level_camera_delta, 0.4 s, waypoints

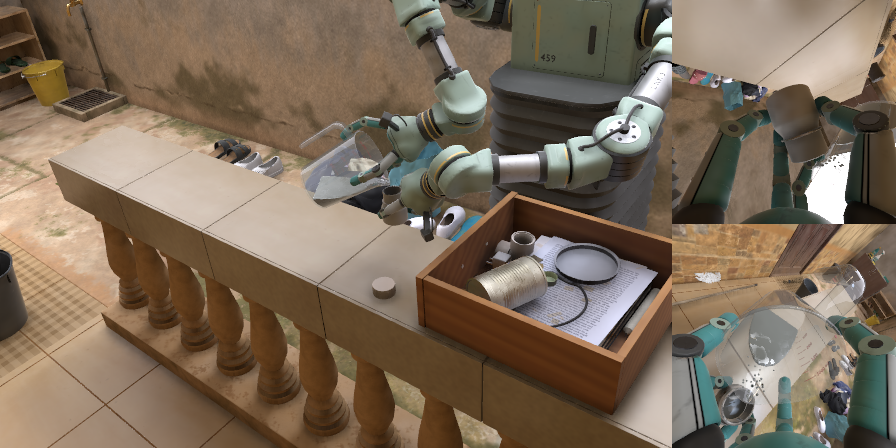R -24 602 1145, -87 46 18, 14 -12 98, 109, tips 0 -63 147, 50 31 147, -55 33 147. L 52 709 1135, -40 64 65, -83 6 -56, 41, tips 0 46 147, 14 -16 151, -13 -13 150. Camera 842, -7 55 84, 99 12 0

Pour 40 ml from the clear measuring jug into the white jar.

R500499500500500501485t502520500i465481493m535483497 L500500500500500500485t500477495i492514495m507512496
